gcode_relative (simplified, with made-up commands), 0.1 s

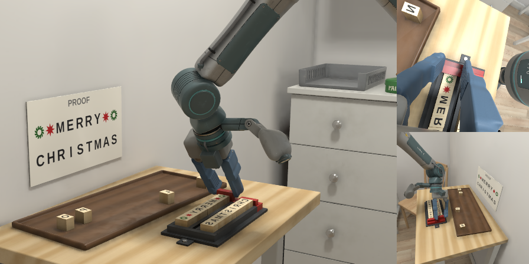R 504 63 43, -11 -53 -84, -99 4 11, 34. Camera 57 1133 394, 44 -88 -20, -89 -45 1

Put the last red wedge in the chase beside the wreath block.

G91 G1 X0.4 Y0.3 Z-0.6 A0.0 B0.0 C0.0 S26.3
